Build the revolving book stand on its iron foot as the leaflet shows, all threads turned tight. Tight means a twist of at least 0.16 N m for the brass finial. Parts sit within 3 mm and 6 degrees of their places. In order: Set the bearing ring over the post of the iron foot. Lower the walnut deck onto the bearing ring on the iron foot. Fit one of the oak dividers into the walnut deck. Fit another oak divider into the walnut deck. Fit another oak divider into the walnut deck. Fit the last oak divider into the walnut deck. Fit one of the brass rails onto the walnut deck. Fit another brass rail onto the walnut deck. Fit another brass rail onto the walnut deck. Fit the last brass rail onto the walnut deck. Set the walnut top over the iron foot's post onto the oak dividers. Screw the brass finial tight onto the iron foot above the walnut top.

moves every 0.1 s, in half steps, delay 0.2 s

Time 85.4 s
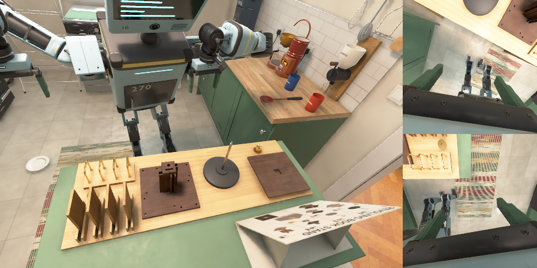C545 R375605376500600500412500453110e327560435 L518613431500600500412500453110e580574474

hold
R500494500e492506494 L500492500e502510490
R499478501499500499500e482506484 L499476501499500499500e503518477
R499462501e479496481 L499462501e501512472
R500458500e482486478 L500458500e498502477
R501468499e486484477 L501468499e496504482
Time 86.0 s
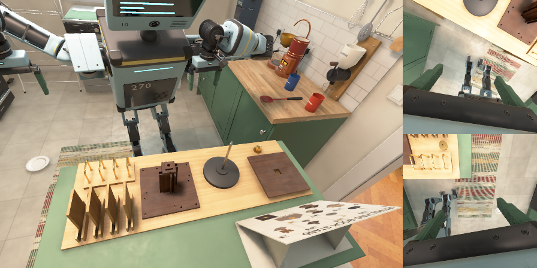C545 R375601377500600500412500453110e325560433 L518609431500600499412500453110e580576472

R501482499501500501500e491494479 L500484497501500501500e496514482
R501498499e495504483 L500500497e498520486
hold
hold
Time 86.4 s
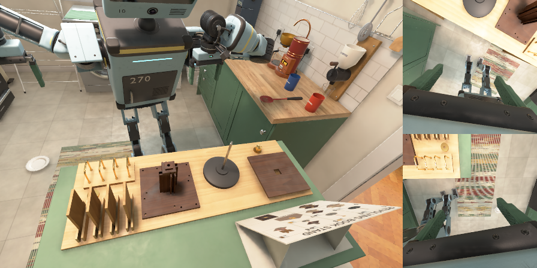C545 R375596376500600500412500453110e321558429 L518603431500600500412499452110e580577467

hold
hold
R499500496
R495504491500502497500
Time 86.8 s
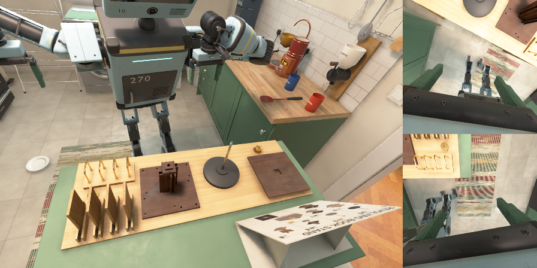C545 R375596376500600500412500453110e321559428 L518603431500600500412500452110e580579466

R489508486499504493500e492522497
R485512481499504490500e487534493
R482516476500506489500e486538488
R482520470500506489500e486542486
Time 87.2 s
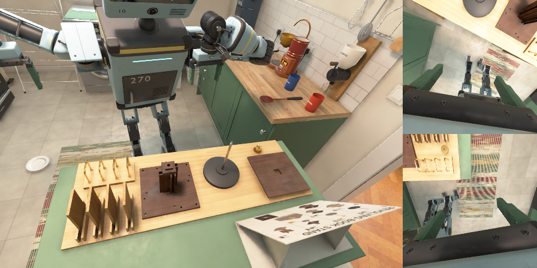C545 R373597374503600500411503454110e320561428 L518603431500600500412500452110e580579466

R482524464500506489500e488546481
R483530461500506489500e489552477
R485536459502504487500e492554472
R488540453503504489500e497554465
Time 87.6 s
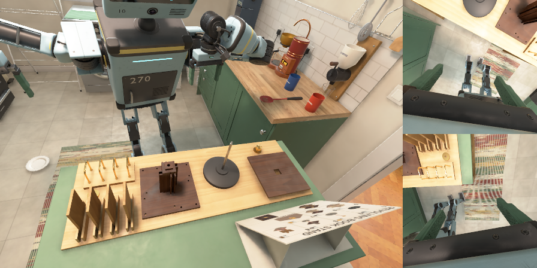C545 R370602367513599500410511458110e317570424 L518603431500600500412499452110e580579466

R496544449503504492500e501554460
R501546446502502493500e507552455
R507546446503498494500e513548449
R513544447e517540448
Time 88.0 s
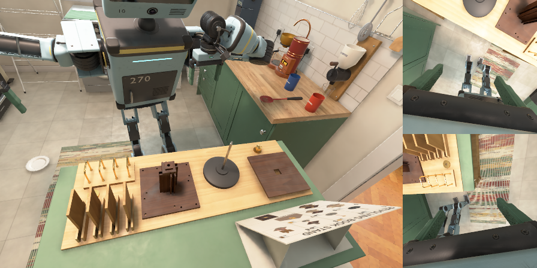C545 R368611356521598502410520461110e316582417 L518603431500600500412500452110e580579466

R517544445501498501500e521534444
R520538445501496504500e527524444
R524532447498494507500
R524528450498494510500
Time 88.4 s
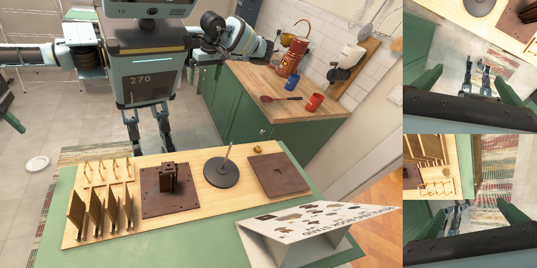C545 R370620344522597504411522460110e320591406 L518603431500600500412500452110e580579466

R521520452498494513500
R519514457498496513500e531494457 Le501500499
R517508459495496513500e528482465 Le501500499
R514502462494496514500e526482467
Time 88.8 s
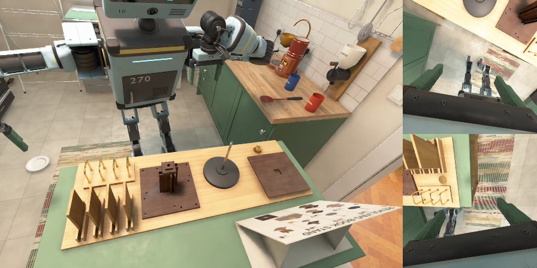C545 R375626334515599505412515456110e327595394 L518603431500600500412500452110e580579466

R511502468495496515500e523490472
R506496472495498513500e519488479
R505496479497498508500e515486483
R503496483497498506500e512488489
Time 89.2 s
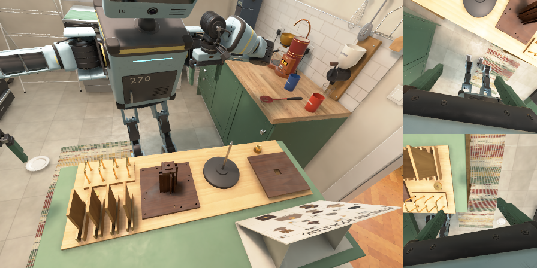C545 R378626326505600502412505453110e333592387 L518603431500600500412500452110e579579466

R502496490497500506500
R502498496
hold
hold
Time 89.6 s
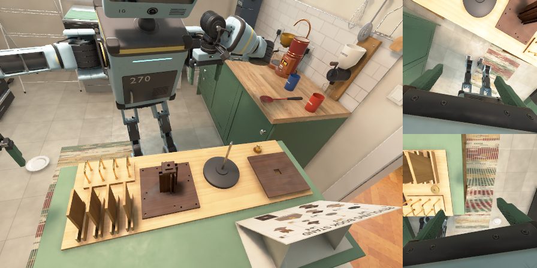C545 R379626323500600500412500453110e336589384 L518603431500600500412500452110e579579466

hold
B501502499
B503506497
B505511495
B507515493
B508519492
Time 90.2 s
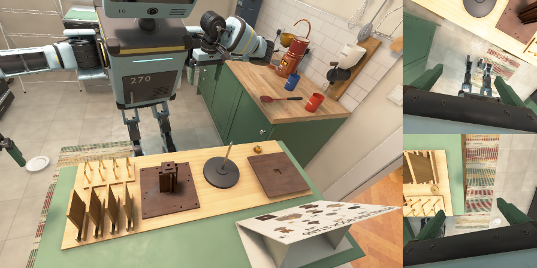C545 R379626323500600500412500453110e337589384 L519603431500600500412500453110e581579466

B510523490
B512526488
B513529486
B514532485
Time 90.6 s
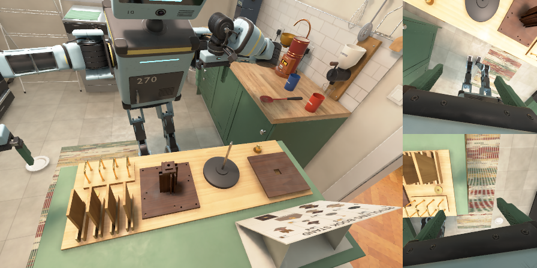C545 R384626325500600500411500455110e343589387 L526603429500600500411500455110e589579463

B516534484
B516535484
B517536484
B517537483
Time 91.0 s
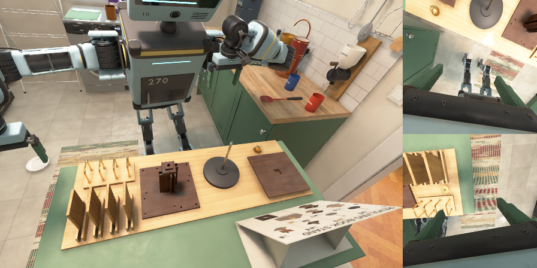C545 R392626329500600500409500459110e354589393 L539603426500600500409500459110e603579457

B517538483
B517537483
R500500500 B516536483
B516534484
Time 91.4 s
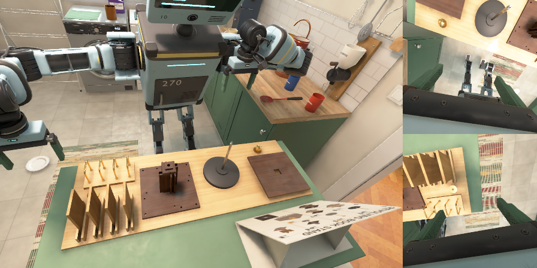C545 R402626333500600500407500464110e367589398 L554603422500600500407500464110e619579450

B515533485
B514531486
B512528487
B511524489
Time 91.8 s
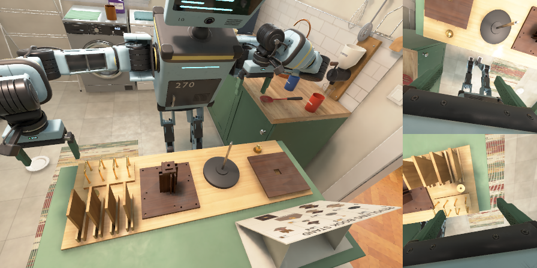C545 R411626336500600500405500469110e380589403 L567603418500600500405500468110e634579442

B510521491
B508517492
B506513494
B504509496
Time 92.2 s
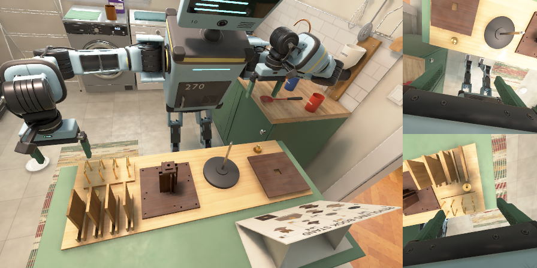C545 R418626337500600500404500472110e389589406 L577603414500600500404499472110e644579436

hold
hold
hold
hold
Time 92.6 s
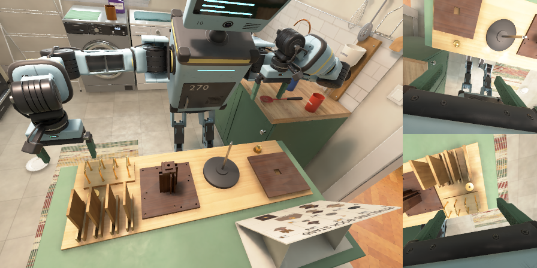C545 R421626338500600500404500473110e393589407 L581603413499600500404499473110e648579434

hold
R501500499500500500460 L503500500500502500500
R500500500500500500460 L500498500501508501500e498490504
R499506501500500500461 L499496501503518500500e501478510
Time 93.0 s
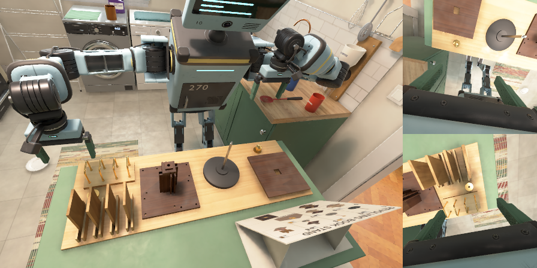C545 R420626338500600500404500473110e393589407 L580603413500600500404500473110e648579434

R500536503500494500500 L499494501506528500500e502470514
R501570501500488500500 L499494501507534502500e500468514
R501584501500486500500 L500494500506536500500e500468514
R500588503501486499500 L500496500506536500500e498470513
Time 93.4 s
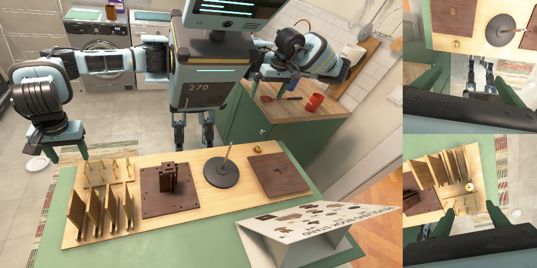C545 R420629338500600500404500472064e392590407 L580603413500600502401500486110e648575436

R500584503499486499500 L499496501506536500500e495466513
R501588504500486500500 L499500501507536499500e493476504
R501586504500488500500 L500500500507538499500e491478503
R501584501500488500500 L500502500507538499500
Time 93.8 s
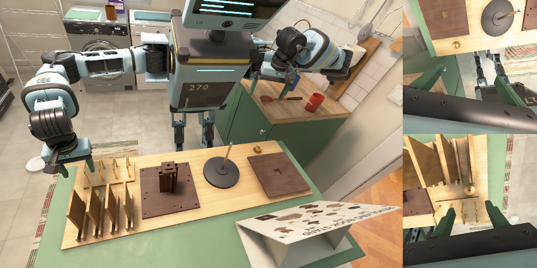C545 R421648338500600500408500462064e391594409 L580602413500600507401500513110e648568438

R501584501499486499500 L499502499506536497500e490486496
R501578501499486499500 L499504499506536497500e489482497
R500548503 L497504500504536496500
R499516501500498500500 L499506499504536496460e487488493
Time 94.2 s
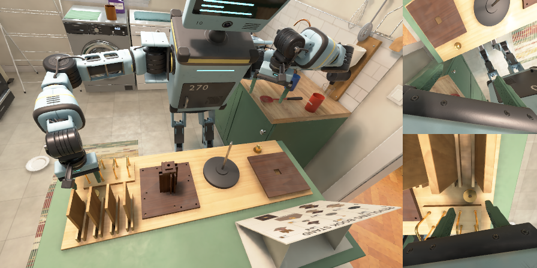C545 R421667339500600500412500453064e392598408 L580602413504599511409499541110e646565438

L500508497506536497460e489484497
L500508497504538496460e487480498
L499510499504538496500e486486494
L497512497504536496500e486486494
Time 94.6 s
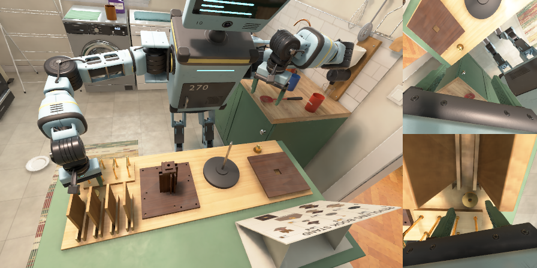C545 R421673339500600500414500450064e392599407 L580603413510599513423499564090e643562437

L500514494503536494500e485484495
L500514494503538494500e487492493
L500514494503536494500
L499514493503536494500e488496490
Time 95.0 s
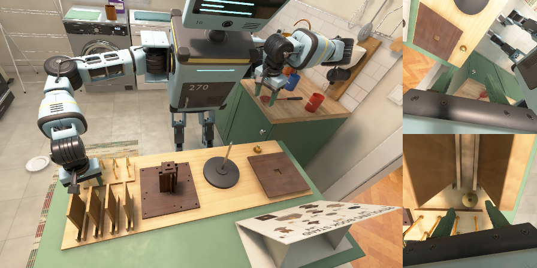C545 R421673339500600500413500450064e392599407 L580606412517598512445500583065e640558436

L500514492503536494500e486484497
L500516492502538493500e489490494
L500518489500538494500
L500520486500536494500
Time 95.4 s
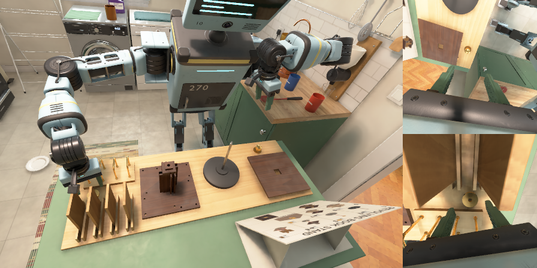C545 R421673339500600500413500450064e392599408 L580609410525597508470499595065e637557434

L500520486500536494500e493504490
L500518486500536494500e487488498
L502520484499538493500e492490500
R500500500 L502520482499538493500e496504493
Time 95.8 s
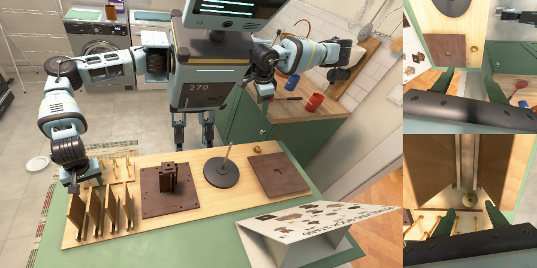C545 R421673339500600500413500450064e392599408 L580613407530595501498500600065e636558431

L502520479497536494500e500512492
L503522477497536494500e502512493
L503524477497536494500
L503520477499534496500
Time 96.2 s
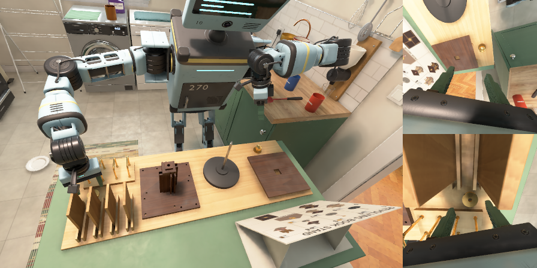C545 R421673339500600500413500450064e392599407 L580618403534594491526500597065e634558430

L503514486500522497500
hold
hold
L499500501
